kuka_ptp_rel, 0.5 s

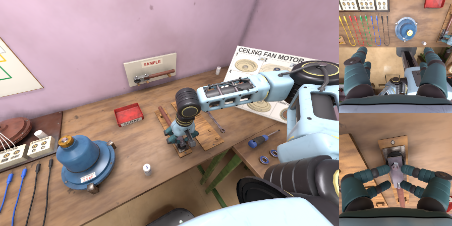R joints 104 62 -113 132 82 -76 -12, 371 -200 42, 8 -1 -100, 13 99 0, 18, tips 19 -17 109, 19 17 109, -19 17 109, -19 -17 109. L joints 161 30 -130 70 -38 115 -61, 412 240 459, 0 0 -100, 0 -100 0, 112, tips 19 66 131, 19 -66 131, -19 -66 131, -19 66 131. Torso joints 617. Base. Head -25 47. Camera 125 -34 516, 62 -29 -73, -42 -91 0

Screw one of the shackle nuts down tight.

R: PTP_REL {A1 0.72, A2 0.17, A3 -0.40, A4 0.24, A5 5.03, A6 2.70, A7 -63.81}
L: PTP_REL {A1 -0.03, A2 -0.18, A3 0.05, A4 -0.41, A5 0.03, A6 0.23, A7 -0.12}
SET_torso({t1 -1.4})
